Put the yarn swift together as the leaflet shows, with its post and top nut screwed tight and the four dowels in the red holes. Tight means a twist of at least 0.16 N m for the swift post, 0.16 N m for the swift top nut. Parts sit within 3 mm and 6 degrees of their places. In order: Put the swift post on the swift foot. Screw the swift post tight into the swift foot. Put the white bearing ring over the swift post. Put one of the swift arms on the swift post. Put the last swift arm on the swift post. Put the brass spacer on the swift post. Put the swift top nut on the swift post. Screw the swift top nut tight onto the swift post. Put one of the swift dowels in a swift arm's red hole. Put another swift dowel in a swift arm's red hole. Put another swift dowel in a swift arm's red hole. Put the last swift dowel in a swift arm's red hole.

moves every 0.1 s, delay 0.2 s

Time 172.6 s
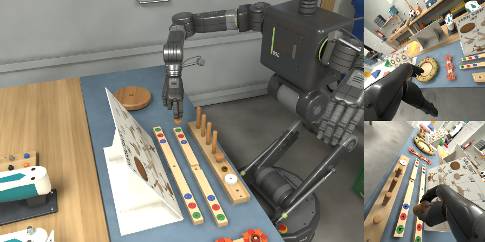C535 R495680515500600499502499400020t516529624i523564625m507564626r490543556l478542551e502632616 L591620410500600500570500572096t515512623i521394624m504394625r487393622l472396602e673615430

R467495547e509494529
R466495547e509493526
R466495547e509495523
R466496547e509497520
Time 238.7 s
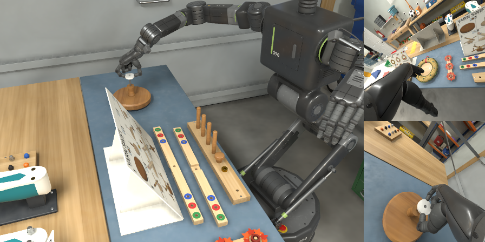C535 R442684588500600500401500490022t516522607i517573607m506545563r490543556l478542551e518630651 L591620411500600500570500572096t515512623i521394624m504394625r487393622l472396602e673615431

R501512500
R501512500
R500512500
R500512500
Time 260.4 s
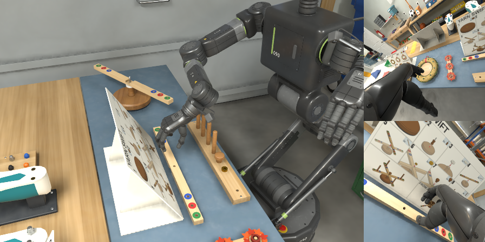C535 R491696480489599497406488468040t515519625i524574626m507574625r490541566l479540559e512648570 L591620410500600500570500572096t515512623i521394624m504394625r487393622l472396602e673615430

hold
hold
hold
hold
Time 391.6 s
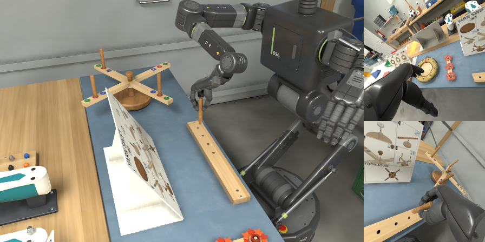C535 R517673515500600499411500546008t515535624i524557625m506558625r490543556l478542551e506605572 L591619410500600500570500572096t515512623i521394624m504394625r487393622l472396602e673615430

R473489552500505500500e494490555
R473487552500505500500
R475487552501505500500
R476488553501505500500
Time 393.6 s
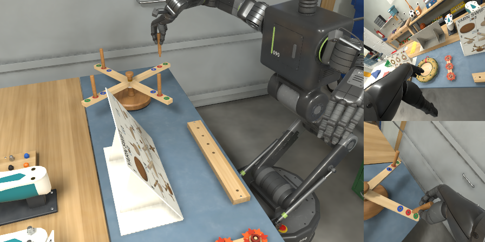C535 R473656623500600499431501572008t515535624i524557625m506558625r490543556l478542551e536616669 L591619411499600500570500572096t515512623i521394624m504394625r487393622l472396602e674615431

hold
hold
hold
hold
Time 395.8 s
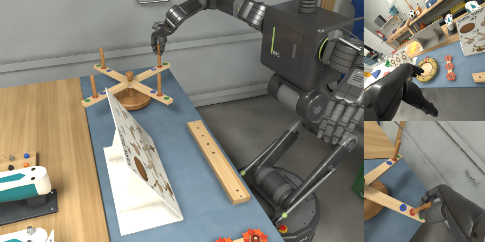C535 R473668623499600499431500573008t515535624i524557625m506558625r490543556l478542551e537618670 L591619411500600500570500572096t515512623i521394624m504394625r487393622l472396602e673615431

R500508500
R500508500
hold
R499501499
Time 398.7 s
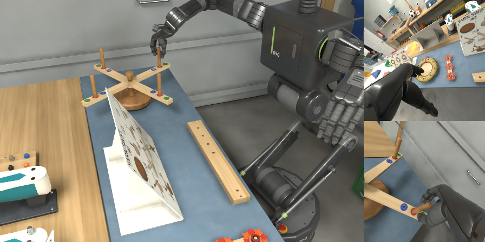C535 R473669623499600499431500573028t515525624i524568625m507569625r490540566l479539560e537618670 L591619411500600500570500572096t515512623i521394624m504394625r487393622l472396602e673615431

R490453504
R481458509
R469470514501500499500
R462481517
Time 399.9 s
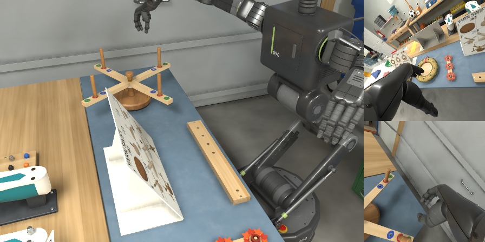C535 R455643632500600499431500573028t515525624i524568625m507569625r490540566l479539560e531611665 L591619411500600500570500572096t515512623i521394624m504394625r487393622l472396602e673615431

hold
hold
hold
hold
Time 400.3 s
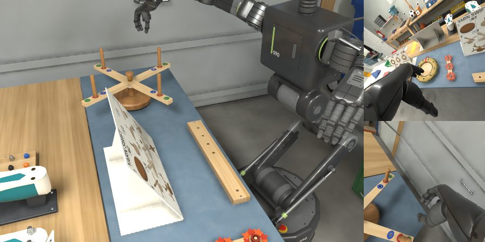C535 R455644632500600499431500573028t515525624i524568625m507569625r490540566l479539560e531611665 L591619411500600500570500572096t515512623i521394624m504394625r487393622l472396602e673615431

hold
hold
hold
hold
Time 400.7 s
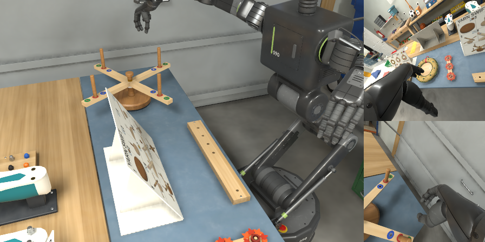C535 R455644632500600499431500573028t515525624i524568625m507569625r490540566l479539560e531611665 L591619411500600500570500572096t515512623i521394624m504394625r487393622l472396602e673615431

done
